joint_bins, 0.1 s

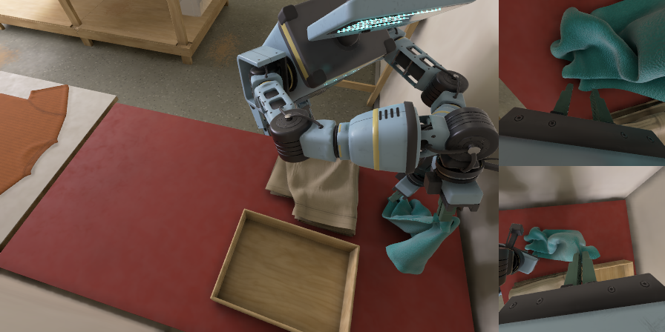R joints 142 26 -80 67 85 -93 -7, 678 -185 303, 42 6 -91, 68 -68 27, 4. L joints 122 -1 -87 62 88 -93 69, 575 -45 57, 0 1 -100, 10 -99 -1, 33. Torso joints 323. Base. Camera 635 -651 833, -45 27 -85, 52 85 0

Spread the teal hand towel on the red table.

128 128 128 128 128 128 128 14 126 127 127 127 127 129 127 77 128 128 128 128
